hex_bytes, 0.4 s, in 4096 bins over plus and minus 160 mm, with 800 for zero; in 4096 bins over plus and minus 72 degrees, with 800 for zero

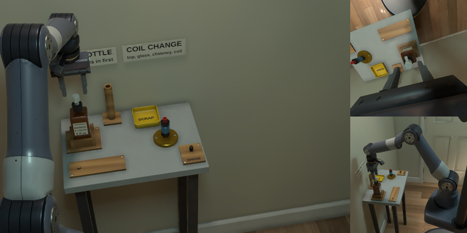R -318 1035 1275, 0 100 0, -99 0 -17, 49. Base. Camera 1245, -1 67 74, 100 2 0

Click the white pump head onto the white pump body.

A1580461C8008008005DA800800800
